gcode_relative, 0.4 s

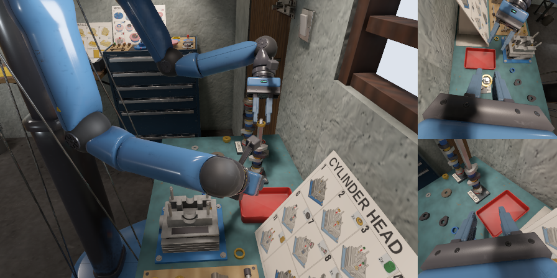R 467 -209 129, 38 66 -64, 87 -50 0, 50. L 517 -53 225, -9 -66 -74, -99 14 0, 26. Base. Camera 365 -721 589, -1 84 -54, 100 -1 -2

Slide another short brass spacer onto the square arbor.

T2 G91 G1 X-0.1 Y-0.1 Z-50.1 A0.0 B0.0 C0.0 S0.0
